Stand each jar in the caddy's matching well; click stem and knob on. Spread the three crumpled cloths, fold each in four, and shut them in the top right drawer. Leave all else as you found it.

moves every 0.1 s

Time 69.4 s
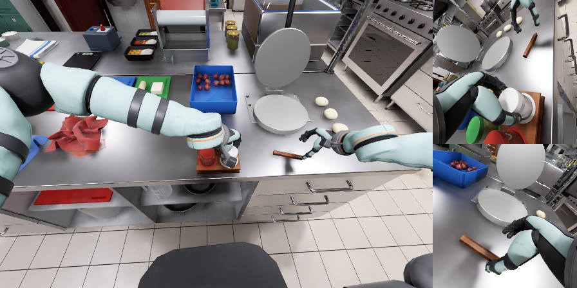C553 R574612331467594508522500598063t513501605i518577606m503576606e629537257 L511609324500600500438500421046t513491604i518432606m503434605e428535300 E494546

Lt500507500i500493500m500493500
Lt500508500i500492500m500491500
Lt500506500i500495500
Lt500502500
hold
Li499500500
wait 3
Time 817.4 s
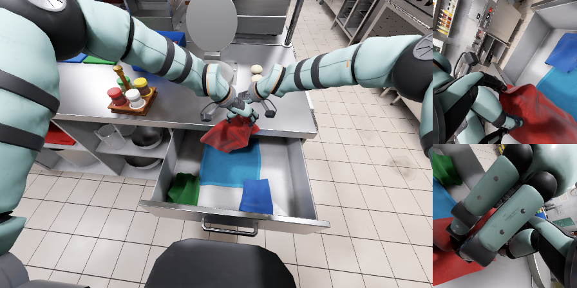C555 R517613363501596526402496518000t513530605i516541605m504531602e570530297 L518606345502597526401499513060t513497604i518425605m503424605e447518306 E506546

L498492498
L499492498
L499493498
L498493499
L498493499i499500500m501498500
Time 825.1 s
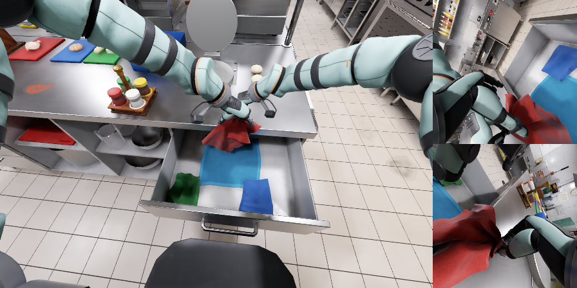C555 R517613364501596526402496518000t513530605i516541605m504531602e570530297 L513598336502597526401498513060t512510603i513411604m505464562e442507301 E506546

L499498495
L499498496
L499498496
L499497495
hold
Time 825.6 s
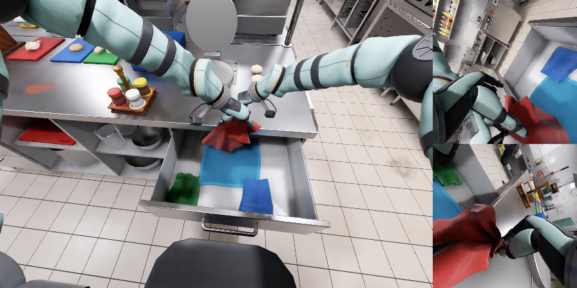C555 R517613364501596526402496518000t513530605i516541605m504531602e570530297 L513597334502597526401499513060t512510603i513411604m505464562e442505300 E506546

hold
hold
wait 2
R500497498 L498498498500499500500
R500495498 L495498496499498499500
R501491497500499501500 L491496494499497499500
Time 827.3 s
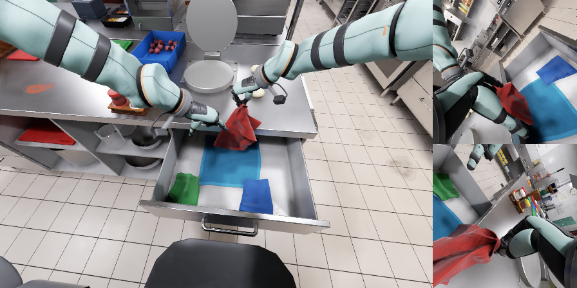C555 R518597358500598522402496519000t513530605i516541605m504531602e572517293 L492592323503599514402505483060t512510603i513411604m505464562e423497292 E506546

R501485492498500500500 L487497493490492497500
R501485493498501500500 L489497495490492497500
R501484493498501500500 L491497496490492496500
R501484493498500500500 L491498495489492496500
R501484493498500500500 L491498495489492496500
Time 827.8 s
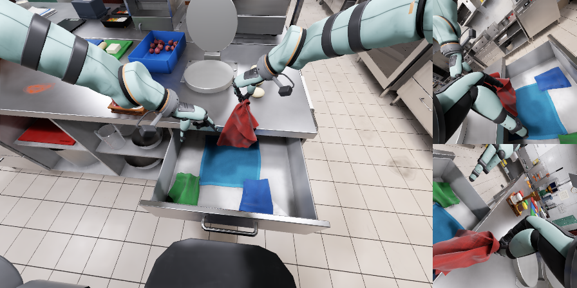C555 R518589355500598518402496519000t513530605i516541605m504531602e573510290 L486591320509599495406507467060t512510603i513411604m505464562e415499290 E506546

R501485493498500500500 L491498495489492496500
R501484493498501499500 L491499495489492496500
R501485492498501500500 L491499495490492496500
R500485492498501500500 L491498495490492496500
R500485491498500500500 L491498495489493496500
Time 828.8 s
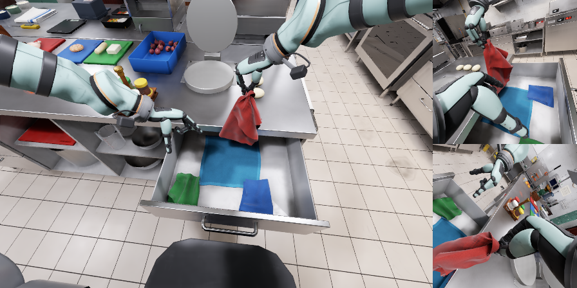C555 R518575346501599511403498523000t513530605i516541605m504531602e574499283 L476591316532587462422502437060t512510603i513411604m505464562e402504286 E506546

R500487489497501500500e505496495 L492499496493491494500
R499487489498501500500 L493499497494490493500
R500487489498501501500 L493499497494490493500
R500487489498501501500 L493499497494489493500
R500487489498501500500e503496495 L494499497495489493500
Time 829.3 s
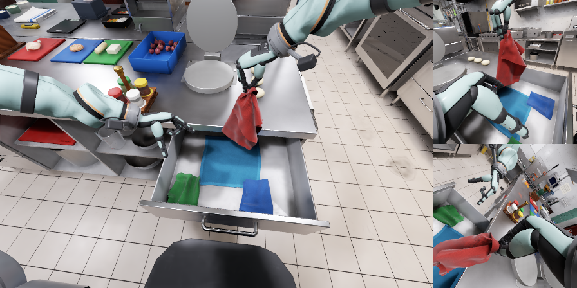C555 R518568341500600507403498525000t513530605i516541605m504531602e576495278 L473591314551577461436503423060t512510603i513411604m505464562e392511281 E506546

R500487489498501500500e505497495 L494499497495490493500
R500487489497501500500e504496495 L494500498495490493500
R500486489497501500500 L494500498495489493500
R500487489498501500500 L494499497494489492500
R500488489498501501500e506499495 L494499496495490493500
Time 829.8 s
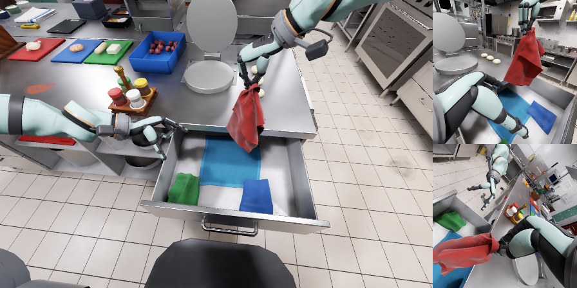C555 R518563336500600503404500527000t513530605i516541605m504531602e578491274 L470591314566566465451502413060t512510603i513411604m505464562e382521275 E506546

R500488490498501501500e507500496 L495499497496491494500
R502490492498501500500 L496499498496492494500
R501492494 L497499498497494496500
R500495495499500500500 L498499498498496498500
hold
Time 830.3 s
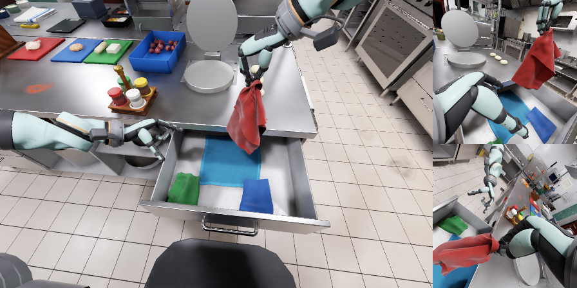C555 R517558332500600500404500528000t513530605i516541605m504531602e580489272 L468591313576557470464500407060t512510603i513411604m505464562e377527269 E506546

hold
hold
hold
hold
R502499499 L502499498
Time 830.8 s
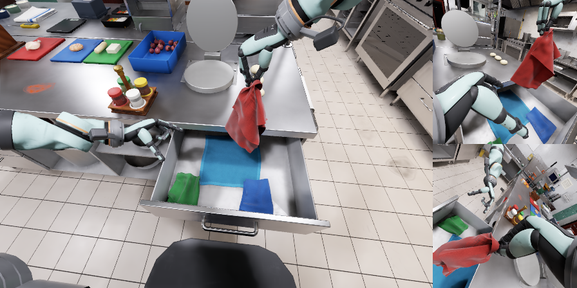C555 R517558332500600500404500528000t513530605i516541605m504531602e580489272 L468591313576557470464500407060t512510603i513411604m505464562e376527269 E506546

hold
hold
hold
hold
hold
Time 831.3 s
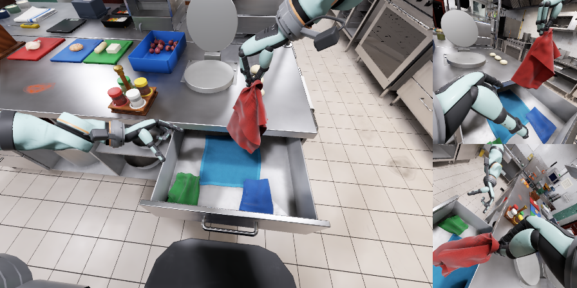C555 R518558332500600500404500528000t513530605i516541605m504531602e580489272 L468591313576557470464500407060t512510603i513411604m505464562e376527269 E506546

Li501500500m500499507
Li503500500m499492524
Li504500500m499470539
Li504499500m499450534
Lm500460519
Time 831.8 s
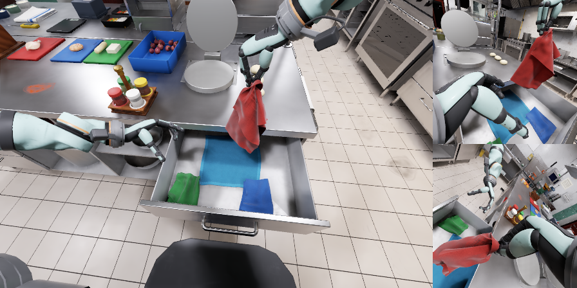C555 R518558332500600500404500528000t513530605i516541605m504531602e580489272 L468591313576557470464500407078t512510603i517411604m503428605e376527269 E506546

Lm500475503
Lm500489500
hold
Lm500496500
L501498499500500499500t500496501i500509502m500506500
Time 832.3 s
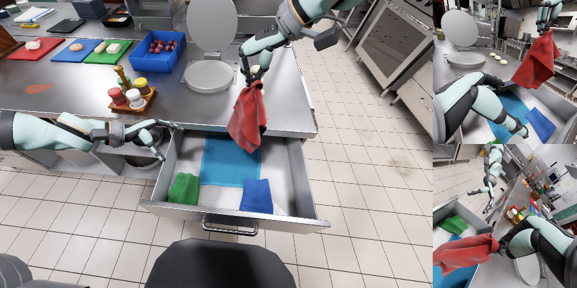C555 R518558332500600500404500528000t513530605i516541605m504531602e580489272 L468591313576557470464500407081t512510603i518410604m503411606e376527269 E506546

R500498498500499500500 L502497500t500491501i500515501m500511499
R499498498500497500500 L504495501500499499500t500488501i500515501m500512500
R499498499501495500500 L507492502500498499500t500487500i500511500m500512500
R499499499501494500500 L509490503499498498500t500489500i500511500m500512500
R498499498500492500500 L511488504499497497500t500489500i500512500m500512500
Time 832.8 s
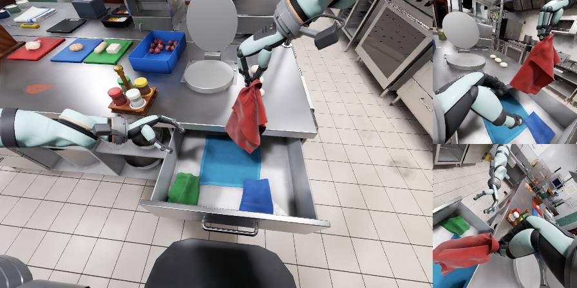C555 R517558332500600500402500521000t513530605i516541605m504531602e580490273 L471588314578555471466500406053t513495605i518430605m504428605e377528270 E506546

R497498498500491501500 L511487505500497497500t500488500i500512500m500512500
R497498498500491501500 L511487505500497497500t500489500i500505500m500511500
R497499498500491500500 L512487504499497496500t500491500i500505500m500505500
R497499498500492500500 L512487504499496496500t500497500m500504500
R496498498500492500500 L511487505500496497500i500501500m500501500
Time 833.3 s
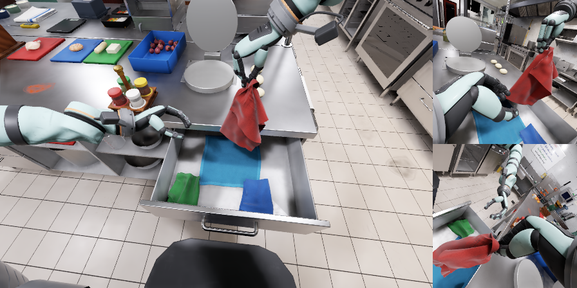C555 R515558332500600500400500503000t513530605i516541605m504531602e579493276 L478581318584549476472500404027t513481605i518442606m504442605e376534271 E506546

R496498498500491500500 L511487504500497497500t500496499i500504499m500503499
R497499498500491500500 L512487504499497496500t500499500i500501500m500501500
R497499498500491500500 L512487505499497496500t500498500
R498499498500491500500 L512487505500497497500i500499500
R497498498500491500500 L512486505500496497500i500499500
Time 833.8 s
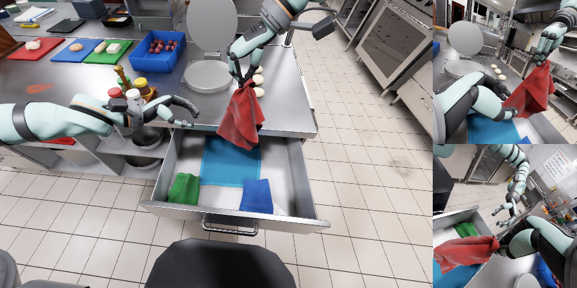C555 R512558331500600500401500486000t512530605i516541605m504531602e577496280 L484575321588544480478501402024t513479605i518443605m504443605e376542274 E506546

R497498498501491500500 L512486504499496496500e505511509
R497499498501492500500 L512487504499497496500
R497498498500492501500 L511488504500497497500
R497498498500492500500 L510489504500497497500
R498499499500494500500 L509491502499498498500
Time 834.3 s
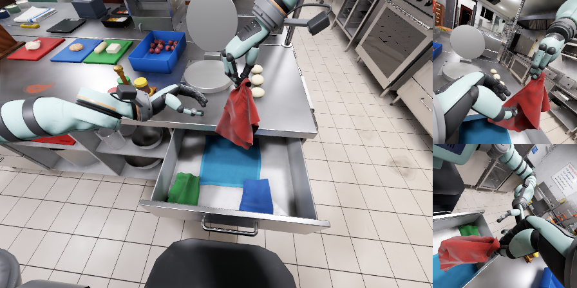C555 R510558331500600501404500471000t512530605i516541605m504531602e574499283 L489569324591538485484500401024t513479605i518442605m504443605e378548278 E506546

R499499499500496500500 L506493501499499499500
L504495500500499499500
R501498498500499500500
hold
hold
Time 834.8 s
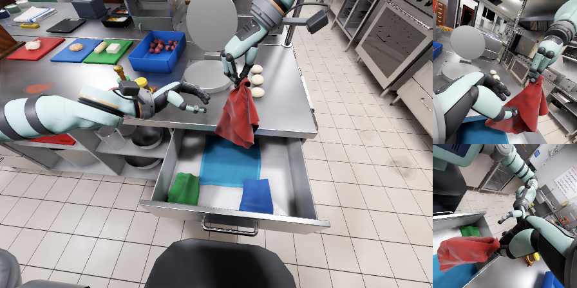C555 R510558331500600500405500468000t512531605i516541605m504531602e573499283 L491568325592537486485500401024t513479605i518442605m504443605e379549279 E506546

hold
hold
hold
hold
hold
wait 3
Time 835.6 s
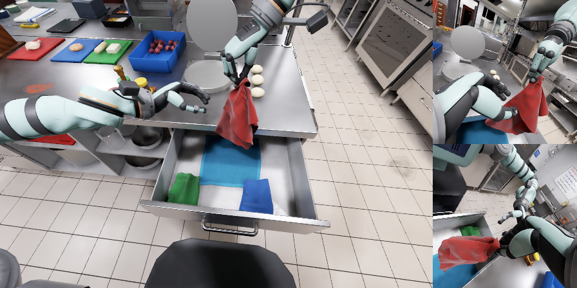C555 R510558331500600500405500468000t512531605i516541605m504531602e573499283 L491568325592537486485500401024t513479605i518442605m504443605e379549279 E506546

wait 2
R501499498500501500500
R501499498500503500500
R501499498501507500500
R501498498501510500500
R501498497500512501500
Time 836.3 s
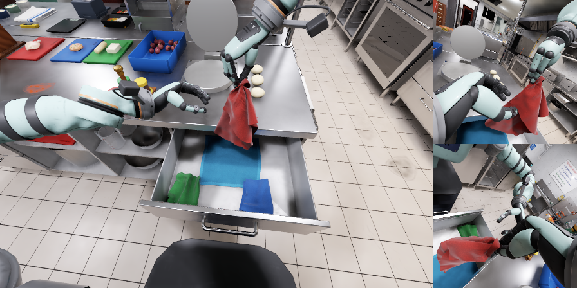C555 R510558331500600501403500475000t512530605i516541605m504531602e574498282 L491568325592537486485500401024t513479605i518442605m504443605e379549279 E506546

R502499497500514501500
R502499498500514500500
R501498498500514500500
R501498497500514500500
R501498497500514500500
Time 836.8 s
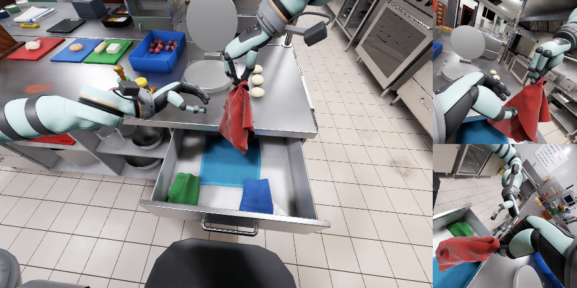C555 R510558330500600500400500504000t513530605i516541605m504531602e577493277 L491568325592537486485500401024t513479605i518442605m504443605e379549279 E506546

R501499498500515500500
R502499498500515500500
R502498497500514500500
R501498497500514500500
R501499498501514500500e498493493
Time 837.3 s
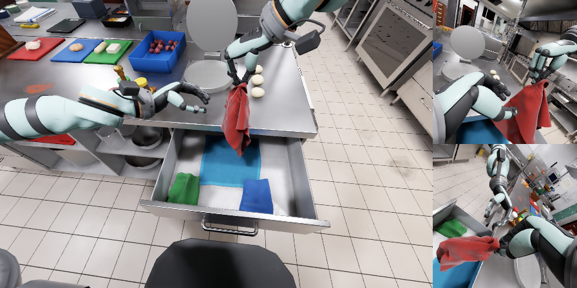C555 R511558330500600500405500531000t513530606i516541605m504531602e576487271 L491568325592537486485500401024t513479605i518442605m504443605e379549279 E506546

R501499497500514500500
R501498497500514500500e497493493
R501498498500514500500
R502499498501514500500
R501499497500514500500
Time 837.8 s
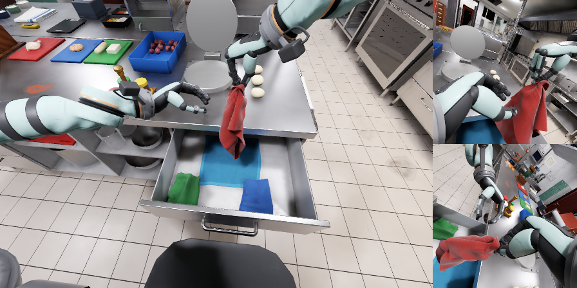C555 R511558329500600500415500553000t513530606i516541605m504531602e572482266 L491568325592537486485500401024t513479605i518442605m504443605e379549279 E506546

R501498497500513500500
R501498498500511500500
R501499498500508500500
R501499498500505500500
hold
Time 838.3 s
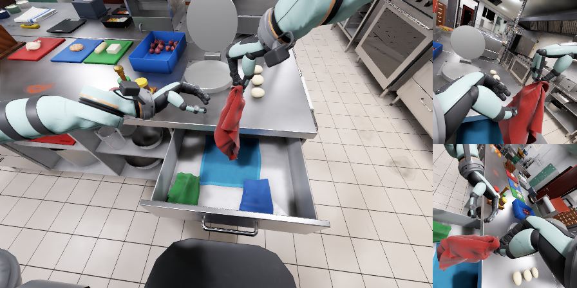C555 R511558329500600500428500570000t513530606i516541605m504532602e566478262 L491568325592537486485500401024t513479605i518442605m504443605e379549280 E506546

hold
hold
hold
hold
hold
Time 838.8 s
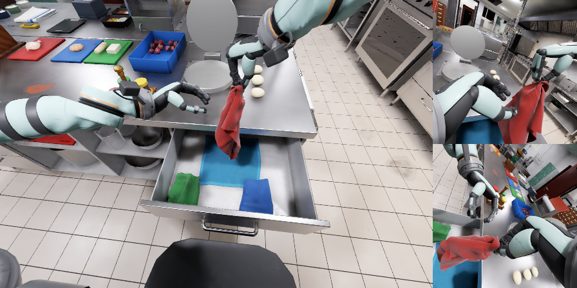C555 R511558329500600500428500570000t513530606i516541605m504532602e566478262 L491568325592537486485500401024t513479605i518442605m504443605e379549279 E506546

hold
hold
hold
hold
hold
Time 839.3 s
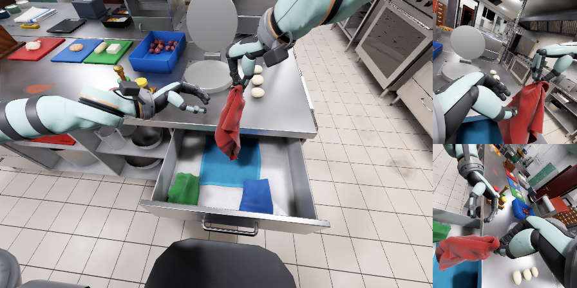C555 R511558329500600500428500570000t513530606i516541605m504532602e566478262 L491568325592537486485500401024t513479605i518442605m504443605e379549279 E506546

hold
hold
hold
hold
R501497499 L501500499
R501495499 L501502498
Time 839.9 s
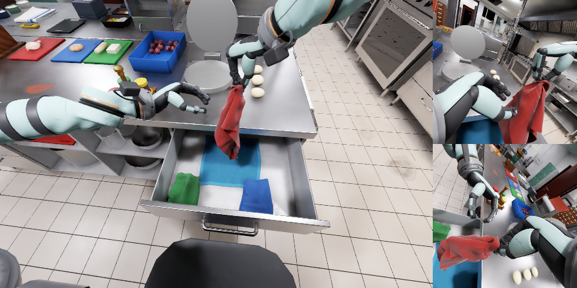C555 R511558329500600500428500570000t513530606i516541605m504532602e566478262 L491568325592537486485500401024t513479605i518442605m504443605e379549280 E506546

R501492499500499500500 L500506498500501499500
R501490500500497500500 L499509497500501498500
R501487500500497500500 L499511497500501498500
R502486500500497500500 L499513497500501498500
R501485500500497500500 L499514497500500498500
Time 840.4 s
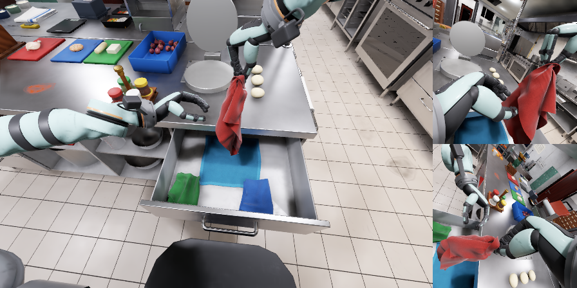C555 R511553329500600500425500567000t513530606i516541605m504532602e568478261 L490574324593534484483500401024t513479605i518442605m504443605e379555278 E506546

R501485500500497500500 L499514496500501498500
R501485501500497500500 L499514496500501498500
R501485501500497500500e509504504 L499514497500501498500
R501485500500497501500 L499514497499501498500
R502485500500497501500 L499514497499501498500
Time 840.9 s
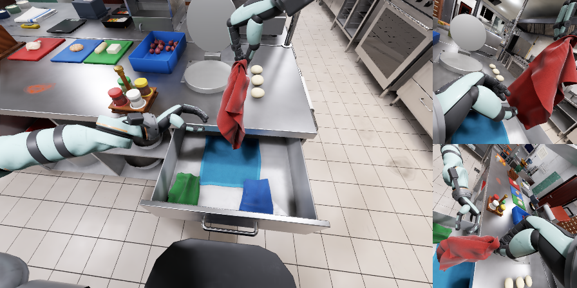C555 R511545330500600500421500562000t513530606i516541605m504532602e571478261 L489583323594530482481500402024t513479605i518442605m504443605e378563276 E506546

R501486500500496500500e506504504 L499514497500501498500
R501486500500496500500e506505505 L499514497500501498500
R501487501500497500500e506505505 L499512496
R501488501500498500500e505504505 L499510497500500499500
R501491499e504504504 L499507498500500499500
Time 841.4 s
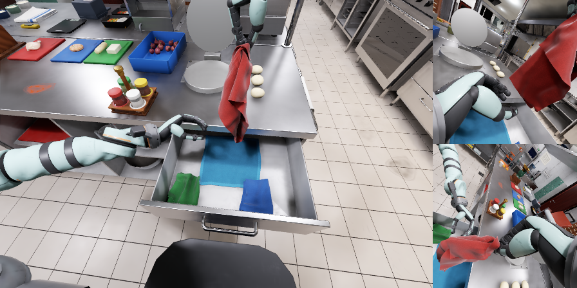C555 R511538331500600500418500557000t513530606i516541605m504532602e574480262 L488590322595527481480500402024t513479605i518442605m504443605e378569273 E506546

R501494499500499500500e503504504 L500503498500501499500
R501497499 L501500498
L501499499500500500500
hold
hold
hold
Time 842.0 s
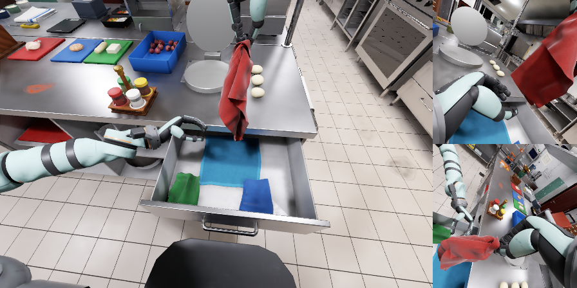C555 R511537331500600500418500557000t513530606i516541605m504532602e575481263 L488591322595526480480500402024t513479605i518442605m504443605e378570272 E506546

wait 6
Lt500501500i500498500
Lt500508501i499491502m500507495
Lt500518501i498482501m501516481
Lt500525500i496474499m501518469
Lt501521499m500511467
Lt500516497m500505477
